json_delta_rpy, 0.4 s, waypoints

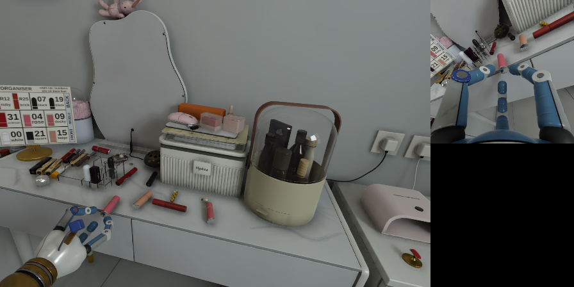R 456 -110 17, 75 65 -11, 26 -44 -86, 30, tips 0 -23 147, 19 12 147, -20 12 146. Base. Camera 370 -594 419, 63 67 -39, 75 -65 9

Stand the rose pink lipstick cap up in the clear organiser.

{"arm": {"position": {"x": 19.9, "y": 14.6, "z": -5.8}, "rotation": {"roll": -0.1, "pitch": -0.3, "yaw": 3.8}, "thumb": {"thumb_x": 0.0, "thumb_y": -0.3, "thumb_z": 0.0}, "index": {"index_x": 0.6, "index_y": 0.2, "index_z": -0.4}, "middle": {"middle_x": 0.0, "middle_y": -0.1, "middle_z": 0.0}}, "base": {"forward": 0.0, "left": 0.2, "turn_left": 0.0}}
